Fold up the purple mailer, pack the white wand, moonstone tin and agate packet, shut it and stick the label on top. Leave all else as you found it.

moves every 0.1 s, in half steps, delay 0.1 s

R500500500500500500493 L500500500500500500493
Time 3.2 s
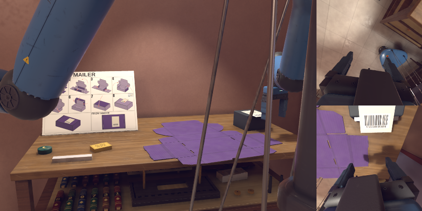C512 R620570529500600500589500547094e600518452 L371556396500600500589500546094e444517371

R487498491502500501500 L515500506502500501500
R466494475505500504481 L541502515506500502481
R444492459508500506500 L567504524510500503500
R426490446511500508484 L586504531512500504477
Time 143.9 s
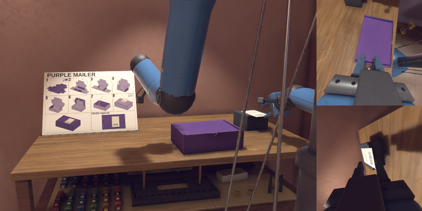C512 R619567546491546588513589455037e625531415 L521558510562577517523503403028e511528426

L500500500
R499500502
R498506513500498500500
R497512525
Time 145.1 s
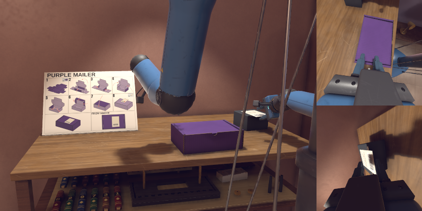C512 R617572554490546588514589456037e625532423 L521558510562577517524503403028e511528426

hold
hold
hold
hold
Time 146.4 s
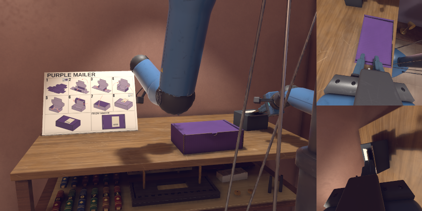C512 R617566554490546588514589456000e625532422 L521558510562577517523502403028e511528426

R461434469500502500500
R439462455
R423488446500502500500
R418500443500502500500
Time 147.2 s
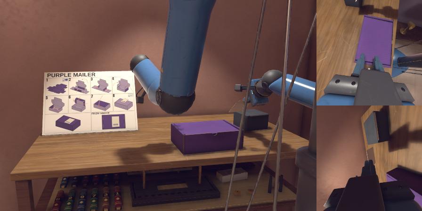C512 R591553533493546588513588455000e634530412 L521558510562577517523503403028e511528426

R417504441500502500500
R417504441498504499500
R417502441
R415502440499502502500
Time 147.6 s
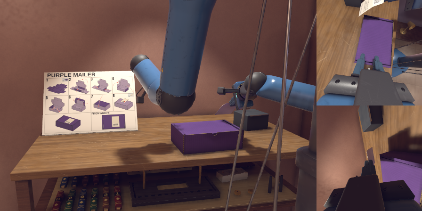C512 R573553520495546589512588455000e638531417 L521558510562577517523503403028e511528426

R418502443
R434504454498502499500
R454504469498502499500
R475502484
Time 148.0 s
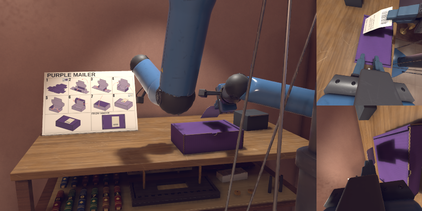C512 R556553508496546589511589455000e632532425 L521558510562577517523503403028e511528426

hold
hold
hold
hold
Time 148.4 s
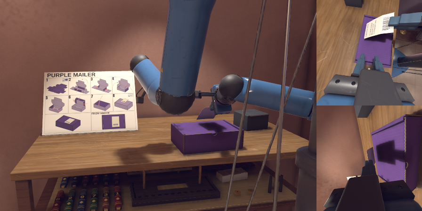C512 R553554506497546589511588454000e630532426 L521558510562577517524503403028e511528426

hold
R499520502 L537506507
R499538502 L574512514
R502536497 L571512515
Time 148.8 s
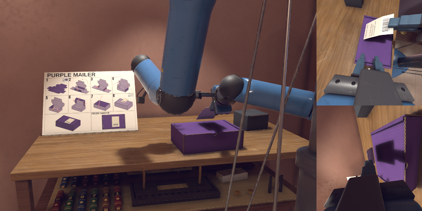C512 R553555506496546589511588454000e630532426 L524559511562577517524503403028e512528426

R503528492 L553510512
R503526490 L543508509
R501524488 L538510508
R500520490 L534510508
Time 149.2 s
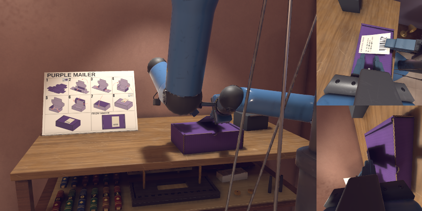C512 R553563505497546589510588454000e630532426 L537561514561577517523502403028e516528426

R500518493 L530512507
R502516494 L527512507
R501516496 L528512506
R501516496 L528512506
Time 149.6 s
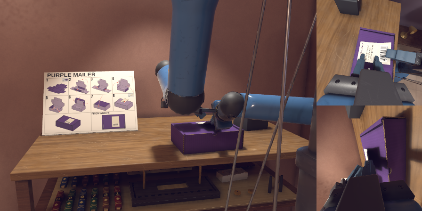C512 R553567503497546589511588454000e631532426 L544564515562577517523502403028e518528427

R501516496 L525514506
R501510496 L516524505
L510532503
L506528499
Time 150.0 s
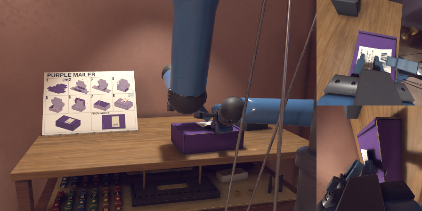C512 R554570502496546589511588454000e631532426 L550568517562577517523503403028e519528427

L503518500
L500512500
hold
hold
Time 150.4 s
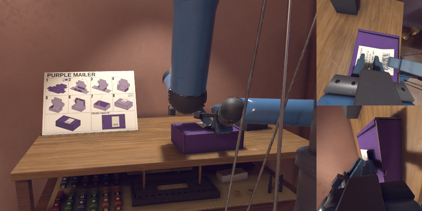C512 R554570502497546589511588454000e631532426 L550571517562576517523503403028e519528427

R500496497500500500510
R500494497500500500515
R500492497
R500488497
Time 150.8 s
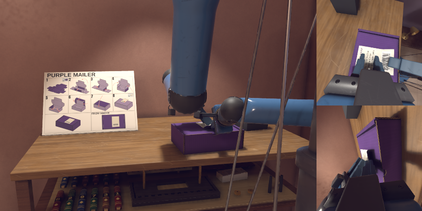C512 R554570502497547588511588454000e631532426 L550571517562576517523502403028e519528428

hold
R500492493
R503492485 L500512500
R508490476
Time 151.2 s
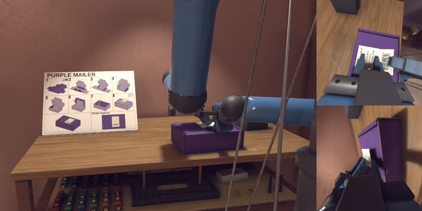C512 R554568501497546589511588454015e631532426 L550571517562577517523503403028e519528428

R510488470
R507488473500500500506 L501506498
R502494487 L501494498
R501500498500500500500 L502480497
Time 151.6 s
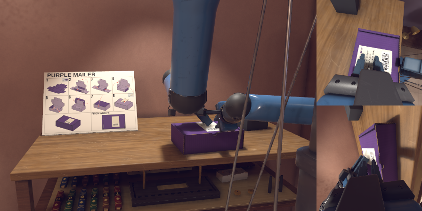C512 R555566495496546589511588454015e635532426 L550571517562577517523503403028e519528427

L500480497
L500492497
hold
L500498500
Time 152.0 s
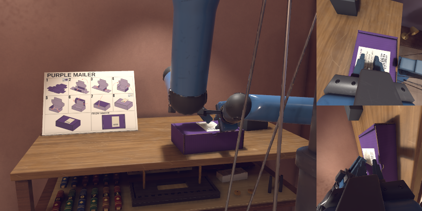C512 R555566495496546589511588454021e635532426 L550569516562577517524503403028e519528427

hold
R500500500
hold
hold
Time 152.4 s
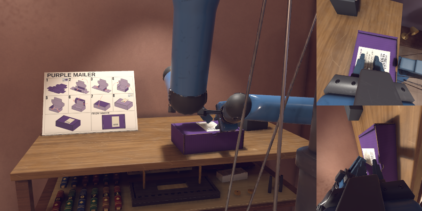C512 R555566495496546589511588454021e635532426 L550569516562577517524503403028e519528427

R520492503500500500503
R543486509500500500509 L501498496
R564480514 L506494482
R575474516500498500517 L509492464
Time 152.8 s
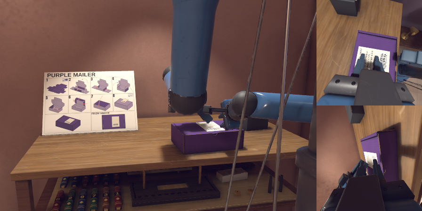C512 R562564496496546588511588454030e639531424 L550568516562577517524503403028e519528426

R583468516 L512492457
R583464516503500500512 L511496458
R583464516 L506512472
R581464517500500500511 L501528488
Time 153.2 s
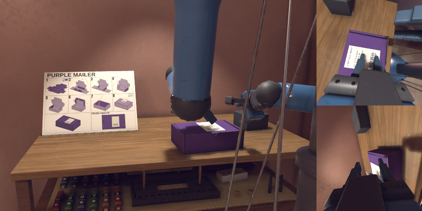C512 R580557500495546589511588455053e653527415 L553567507561577517524503403028e520530418

R583464519 L501530498
R580464519500502500506 L502522501
R565470513 L500512500
R547478510
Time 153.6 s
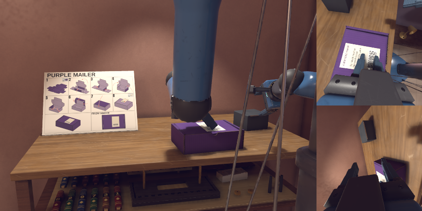C512 R598549504496547588511588454070e658521398 L553572506562577517523503403028e520531417

R524490508
R506498505501500498500
hold
hold
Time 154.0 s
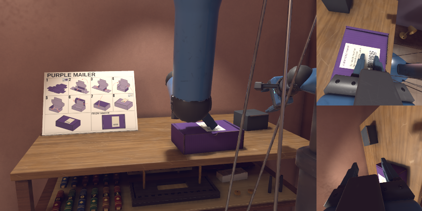C512 R602547505496546589511588455070e655519391 L553572506562576518524503403028e520531417

hold
hold
R499500504
hold
hold
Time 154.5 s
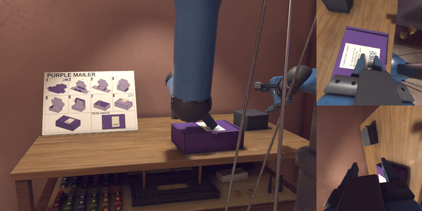C512 R602547505496546589511588455070e655519391 L553572506562576518524503403028e520531417

hold
L501496498
L497480498499500502503
L488458496503500502500
L474446488508500503512
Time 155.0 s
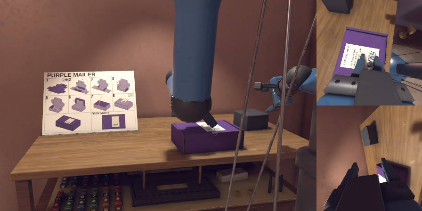C512 R602547506496546589511588454070e655519391 L552569506562577517524503403028e520531416

L450450473513500502500
L428458462518500503509
L420462461519500504500
L417464461519500504508
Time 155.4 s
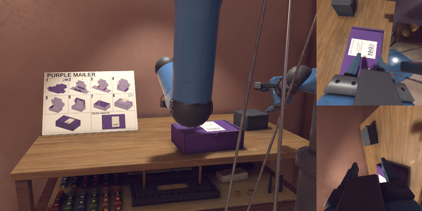C512 R602547505496546589511588455070e655519391 L540558500560576526524515404049e519532410

L417464461519500504500
L420464461520500507509
L420464461520500507500
L421464462519502504504
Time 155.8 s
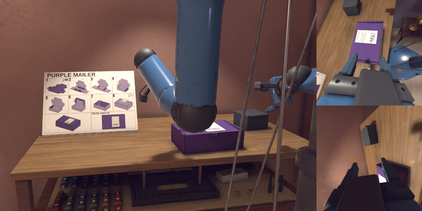C512 R602547505496546589511588455070e655519391 L522550491556574538523530407066e520532401

L436472468515502503500
L454480479510500503500
L475490489506500502500
hold
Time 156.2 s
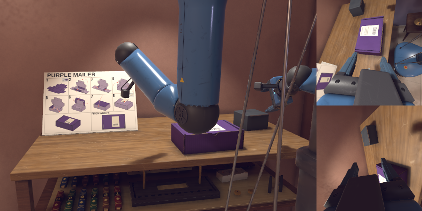C512 R602547505496546589511588455070e655519391 L509544485555570545522540411070e521532399

hold
hold
hold
hold
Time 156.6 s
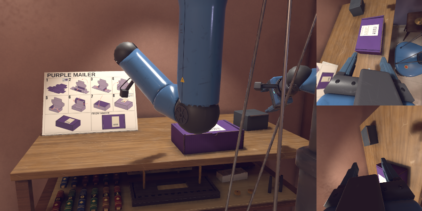C512 R602547505496546589511588454070e655519391 L509544485555571545521540411070e521532399

hold
hold
hold
R500500500
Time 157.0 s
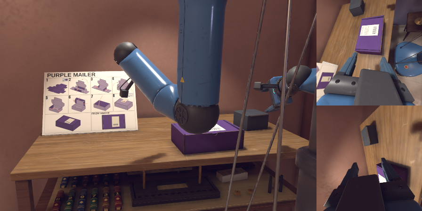C512 R602547505496546589511588455070e655519391 L509544485555571545521540411070e521532399

hold
hold
hold
hold
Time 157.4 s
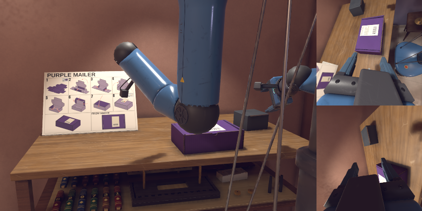C512 R602547505496546589511588455070e655519391 L509544485555571545521540411070e521532399

done
